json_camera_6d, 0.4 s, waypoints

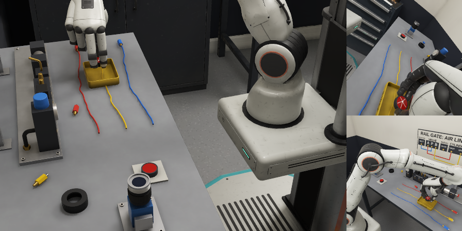R -216 -168 1470, 0 81 59, 7 59 -81, 28, tips 21 42 176, 34 92 178, 9 92 177, -15 61 80, -32 59 72. Camera 786, 0 -81 -59
{"arm": {"position": [-0.216, -0.168, 1.470], "rotation": [0.998, -0.039, 0.056, 0.068, 0.587, -0.807], "gripper": 0.028, "thumb": [0.021, 0.042, 0.176], "index": [0.034, 0.092, 0.178], "middle": [0.009, 0.092, 0.177], "ring": [-0.015, 0.061, 0.080], "little": [-0.032, 0.059, 0.072]}}

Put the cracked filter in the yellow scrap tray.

{"arm": {"position": [-0.215, -0.148, 1.484], "rotation": [0.998, -0.039, 0.056, 0.068, 0.586, -0.807], "gripper": 0.014, "thumb": [0.024, 0.066, 0.169], "index": [0.032, 0.079, 0.174], "middle": [0.009, 0.082, 0.173], "ring": [-0.015, 0.061, 0.079], "little": [-0.031, 0.059, 0.073]}}
